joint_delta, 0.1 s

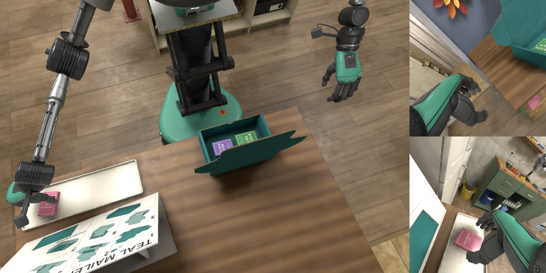R joints 30 44 -3 63 3 -88 91, 470 -641 860, 11 -3 -99, -26 -96 0, 64, tips 15 7 124, 21 86 125, 4 86 125, -13 87 122, -27 89 109. L joints -17 122 -15 126 21 -16 95, 424 330 931, 7 -2 -100, -98 17 -8, 46, tips 15 -16 124, 21 -77 126, 4 -78 125, -12 -78 121, -27 -80 109. Torso joints 304. Base. Camera 700 -198 1598, -35 12 -93, 32 95 1

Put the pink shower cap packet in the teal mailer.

R502493496484495514505501t500500500i500500500m500500500r500500500l500500500 L499500501500500500500499t500500500m500500500l500500500 B500500500
